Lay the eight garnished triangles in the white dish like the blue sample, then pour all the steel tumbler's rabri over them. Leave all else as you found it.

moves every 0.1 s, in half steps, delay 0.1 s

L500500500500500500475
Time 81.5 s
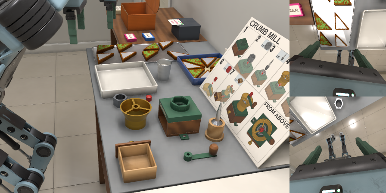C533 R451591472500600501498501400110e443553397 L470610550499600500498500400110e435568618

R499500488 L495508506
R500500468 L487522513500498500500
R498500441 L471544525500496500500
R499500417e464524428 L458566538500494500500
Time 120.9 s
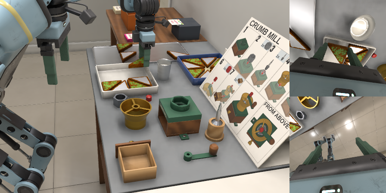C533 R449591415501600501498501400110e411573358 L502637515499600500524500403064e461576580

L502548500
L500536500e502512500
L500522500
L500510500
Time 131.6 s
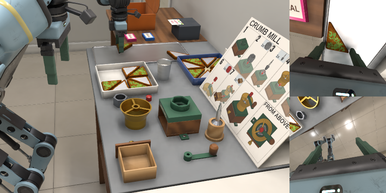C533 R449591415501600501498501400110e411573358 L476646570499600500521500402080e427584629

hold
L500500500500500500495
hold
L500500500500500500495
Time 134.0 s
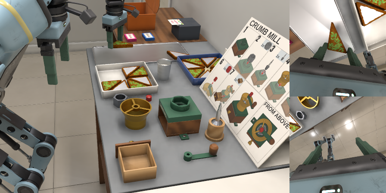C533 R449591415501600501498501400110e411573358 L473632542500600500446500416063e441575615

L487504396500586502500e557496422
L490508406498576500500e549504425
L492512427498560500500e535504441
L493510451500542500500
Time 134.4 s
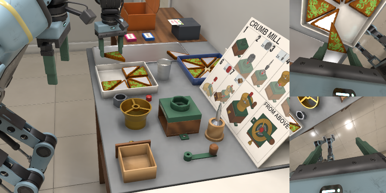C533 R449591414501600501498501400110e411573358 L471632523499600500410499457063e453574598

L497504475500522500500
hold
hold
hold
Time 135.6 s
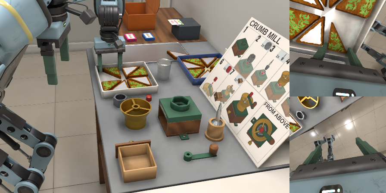C533 R449591414501600501498501400110e411573358 L470646516499600500403499475063e458581592

hold
hold
L500500500500500500512
hold
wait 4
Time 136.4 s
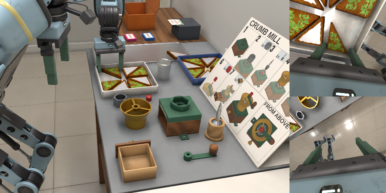C533 R449591415501600501498501400110e411573358 L470646516499600500403499475075e458581592

L500492500
L500476500
L500462500e494472501
L500454500e494472499
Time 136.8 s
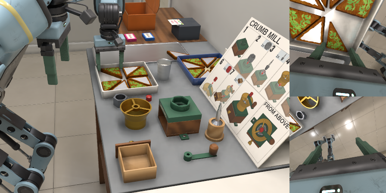C533 R449591415501600501498501400110e411573358 L470643516499600500403499475075e458580592

L510462505500498500510e494480503
L529482515
L553496528500496500500
L578498541500494500500
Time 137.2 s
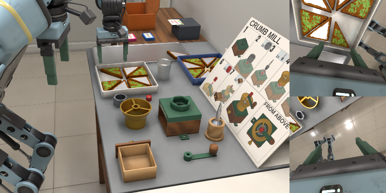C533 R449591414501600501498501400110e411573358 L474637518499600500403499474085e457576593

L595498549500494500500
L606498556500492500500e500506504
L612498559500492500500
L614498559500492498500
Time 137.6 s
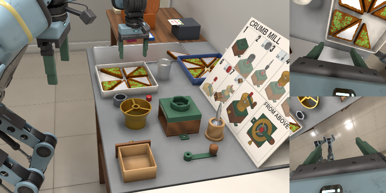C533 R449591415501600501498501400110e411573358 L495636529498600500405498469085e456579596

L614498557500492498500
L612498557500492498500e518510466
L607498554500492498500e523506452
L597498549500494498500e524504442
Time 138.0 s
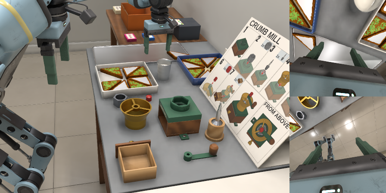C533 R449591415501600501498501400110e411573358 L519636542498600499407498463085e459581591

L582498541500494498500
L565496531
L546498521502498498500
L523500509502498500500
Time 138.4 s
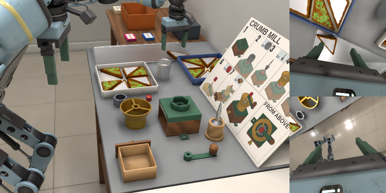C533 R449591415501600501498501400110e411573358 L535636551499600499408499460085e463583579

hold
hold
L502500500500500498500
B506500500
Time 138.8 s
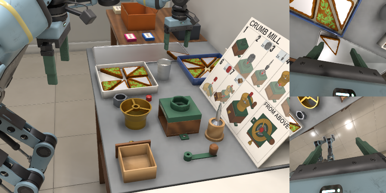C533 R449591415501600501498501400110e411573358 L537636551498600500409499459085e464584574

L500500500 B517500500
B525500500
B523500500
B512500500
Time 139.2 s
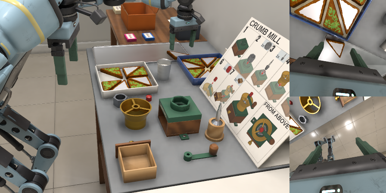C533 R457591414501600501498501400110e417573358 L545636551499600500409499459085e470584575

hold
hold
hold
hold
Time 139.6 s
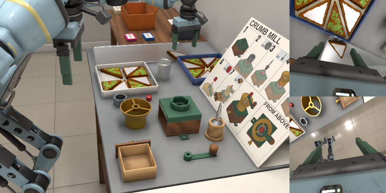C533 R457591414501600501498501400110e420573358 L546635551499600500409499459085e473584574

hold
hold
L498502500
L496518500
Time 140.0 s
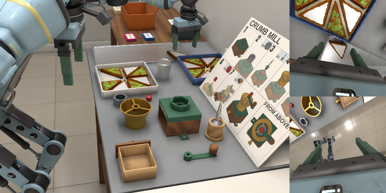C533 R458591414501600501498501400110e420573358 L546636551499600500409499459085e473584574

L494536501
L496544502
L498544500500500500495
L500534498
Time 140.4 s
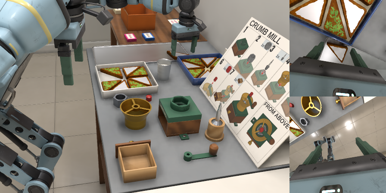C533 R458591414501600501498501400110e420573358 L545643551499600500409499459085e473587577

L500520500
L500508500500500500495
hold
L500500500500500500495
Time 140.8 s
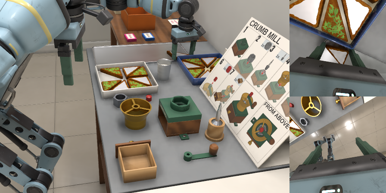C533 R458591414501600501498501400110e420573358 L545647551499600500409499459076e473590578

hold
L500500500500500500495
hold
L500500500500500500495
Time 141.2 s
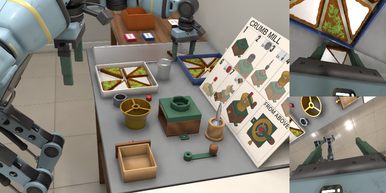C533 R458591414501600501498501400110e420573358 L545647551499600500409499459071e473590577

hold
L500500500500500500495
hold
L500500500500500500495
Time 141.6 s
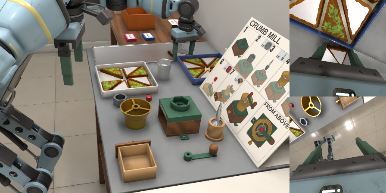C533 R458591414501600501498501400110e420573358 L545647551499600500409499459068e473590578

hold
L500498500500500500495
L500490500500500500505
L500478500
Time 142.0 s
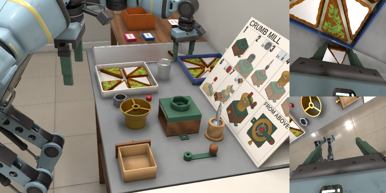C533 R458591414501600501498501400110e420573358 L545647551499600500409499459064e473590578

L500462500
L496450498
L485448490500502500500
Re500500500 L468454482500504500508e487466531
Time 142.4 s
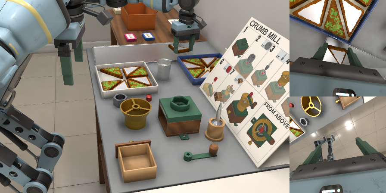C533 R458591414501600501498501400110e420573358 L544638551499600500409499459063e473586577

L445468470500504500500e481470548
L426480458500504500500e478478554
L413488448500506500500e481482546
L408490444500506502500e482484536
